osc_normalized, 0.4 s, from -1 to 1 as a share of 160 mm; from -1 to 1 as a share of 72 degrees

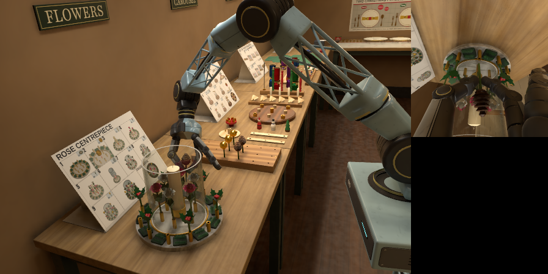R 705 -134 128, -5 54 -84, -100 -10 0, 3, tips 0 -13 176, 30 114 166, 0 13 178, -30 116 164. Camera 377 817 692, 23 -88 -41, -97 -22 -7

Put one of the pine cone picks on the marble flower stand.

[0.014, -0.007, -0.086, 0.022, 0.053, 0.000, 1.00, 0.000, 0.000, 0.000, 0.000, 0.000, 0.000, 0.000, 0.000, 0.000, 0.000, 0.000, 0.000]
